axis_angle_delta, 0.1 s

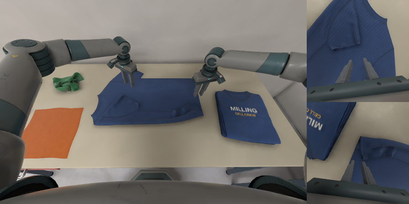R 612 -273 881, 0 0 -100, -25 97 0, 29. L 701 156 882, 0 0 -100, 57 82 0, 43. Base. Head 0 55. Camera 130 -1 1491, 57 0 -82, 0 -100 0

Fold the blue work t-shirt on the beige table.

right position: -3.7 -0.2 -0.5; rotation: -0.04 -0.08 -1.00 5.9
left position: 0.0 0.0 0.0
base: 0.0 0.0 0.0
